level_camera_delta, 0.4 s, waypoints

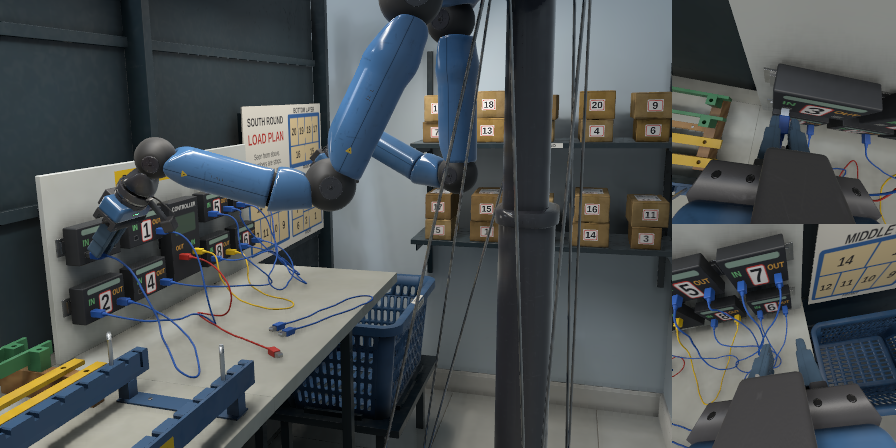R -96 246 1846, -67 71 23, 33 0 94, 34. L -462 269 1237, -60 78 21, 33 0 94, 15. Base. Camera 495, 0 19 98, 100 3 0

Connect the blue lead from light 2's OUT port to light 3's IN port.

R499500500 L480502507501500503485 B499500500
